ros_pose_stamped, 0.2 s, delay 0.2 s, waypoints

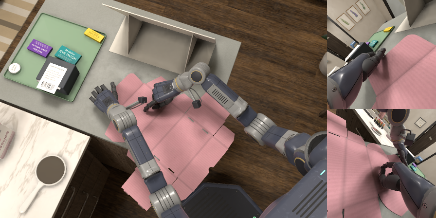R 583 -59 882, 8 18 -98, 43 88 20, 0, tips 33 78 94, 29 109 122, 6 40 64, -10 37 58, -22 37 54. L 721 89 882, 25 0 -97, -97 4 -25, 0, tips 65 -96 80, 23 -80 105, 5 -84 111, -13 -78 106, -32 -69 92. Base. Camera 227 223 2096, 26 -22 -94, -64 -77 0
right_pose: {position: {x: 0.5825, y: -0.0595, z: 0.8824}, orientation: {x: 0.225, y: 0.969, z: 0.100, w: 0.020}}
right_gripper: {position: 0.0000}
right_thumb: {thumb_x: 0.0331, thumb_y: 0.0779, thumb_z: 0.0941}
right_index: {index_x: 0.0286, index_y: 0.1087, index_z: 0.1216}
right_middle: {middle_x: 0.0057, middle_y: 0.0402, middle_z: 0.0642}
right_ring: {ring_x: -0.0097, ring_y: 0.0372, ring_z: 0.0584}
right_little: {little_x: -0.0220, little_y: 0.0374, little_z: 0.0541}
left_pose: {position: {x: 0.7209, y: 0.0892, z: 0.8816}, orientation: {x: -0.689, y: 0.714, z: -0.088, w: 0.087}}
left_gripper: {position: 0.0000}
left_thumb: {thumb_x: 0.0646, thumb_y: -0.0956, thumb_z: 0.0801}
left_index: {index_x: 0.0231, index_y: -0.0804, index_z: 0.1048}
left_middle: {middle_x: 0.0048, middle_y: -0.0838, middle_z: 0.1108}
left_ring: {ring_x: -0.0134, ring_y: -0.0782, ring_z: 0.1059}
left_little: {little_x: -0.0320, little_y: -0.0690, little_z: 0.0915}
base: {forward: 0.0000, left: 0.0000, turn_left: 0.000}

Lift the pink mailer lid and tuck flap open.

right_pose: {position: {x: 0.5827, y: -0.0638, z: 0.8664}, orientation: {x: 0.238, y: 0.969, z: 0.069, w: 0.016}}
right_index: {index_x: 0.0226, index_y: 0.0897, index_z: 0.1257}
right_middle: {middle_x: 0.0052, middle_y: 0.0403, middle_z: 0.0651}
right_ring: {ring_x: -0.0097, ring_y: 0.0372, ring_z: 0.0582}
right_little: {little_x: -0.0218, little_y: 0.0375, little_z: 0.0541}
left_pose: {position: {x: 0.7227, y: 0.0878, z: 0.8793}, orientation: {x: -0.689, y: 0.714, z: -0.087, w: 0.086}}
left_thumb: {thumb_x: 0.0641, thumb_y: -0.0958, thumb_z: 0.0793}
left_index: {index_x: 0.0232, index_y: -0.0808, index_z: 0.1053}
left_middle: {middle_x: 0.0048, middle_y: -0.0840, middle_z: 0.1108}
left_ring: {ring_x: -0.0134, ring_y: -0.0789, ring_z: 0.1053}
left_little: {little_x: -0.0321, little_y: -0.0689, little_z: 0.0916}
base: {forward: -0.0001, left: 0.0005, turn_left: 0.000}
